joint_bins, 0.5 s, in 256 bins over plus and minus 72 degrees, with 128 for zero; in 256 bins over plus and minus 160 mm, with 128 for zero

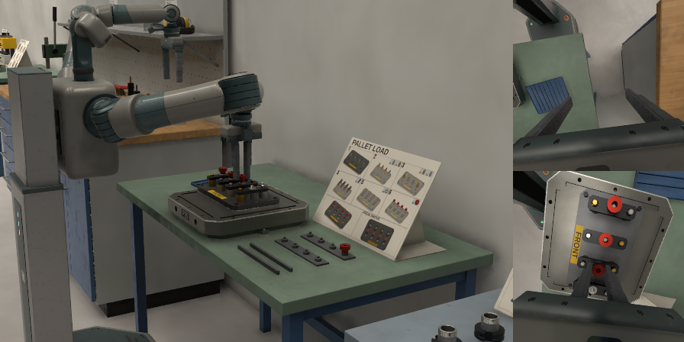R joints 116 55 -113 128 -80 80 -26, 474 -276 152, 0 0 -100, 100 8 0, 28. L joints -22 132 29 89 128 -91 18, 541 468 393, 0 0 -100, 0 100 0, 128. Torso joints 625. Base. Camera -514 -2217 703, 46 86 -24, 88 -47 0

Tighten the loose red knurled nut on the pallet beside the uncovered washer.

132 127 123 128 129 125 226 0 128 128 128 128 128 128 128 255 127 128 128 128
